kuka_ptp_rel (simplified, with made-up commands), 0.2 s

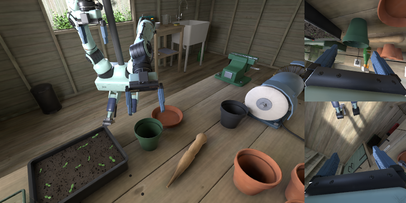R joints -53 31 1 44 -23 113 44, 292 58 253, 0 0 -100, 0 100 0, 94. L joints 3 26 0 64 -41 26 26, 613 346 116, 78 19 -59, -24 97 0, 94. Torso joints 203. Camera 979 424 411, -81 -13 -58, -13 99 -4

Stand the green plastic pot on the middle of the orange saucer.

L: PTP_REL {A1 0.00, A2 -0.11, A3 -0.10, A4 0.28, A5 -0.08, A6 -0.19, A7 0.13}
